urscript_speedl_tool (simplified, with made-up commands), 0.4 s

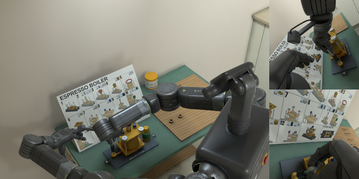R -171 1148 952, 0 100 0, 18 0 98, 6, tips 14 36 124, 24 58 125, 6 57 125, -10 43 56, -22 41 51. L -318 1072 856, 19 96 22, -61 28 -74, 96, tips 15 12 123, 21 -106 124, 4 -106 125, -13 -107 122, -28 -104 102. Base. Camera 1281, -4 66 75, 100 6 0

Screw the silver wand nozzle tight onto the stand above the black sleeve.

right: speedl(in_tool([-0.001, 0.000, 0.000, 0.00, 0.00, -0.28]), a=5)
right: rq_move(234)
right: set_thumb([-0.010, -0.044, 0.015])
right: set_index([0.004, 0.021, 0.006])
right: set_middle([0.002, 0.021, 0.009])
right: set_ring([0.000, 0.000, 0.000])
right: set_little([0.000, 0.000, 0.000])
left: speedl(in_tool([0.000, 0.000, 0.000, 0.00, 0.00, 0.00]), a=5)
left: rq_move(0)
left: set_thumb([0.000, 0.000, 0.000])
left: set_index([0.000, 0.000, 0.000])
left: set_middle([0.000, 0.000, 0.000])
left: set_ring([0.000, 0.000, 0.000])
left: set_little([0.000, 0.000, 0.000])
set_base([0.000, 0.000, 0.000])
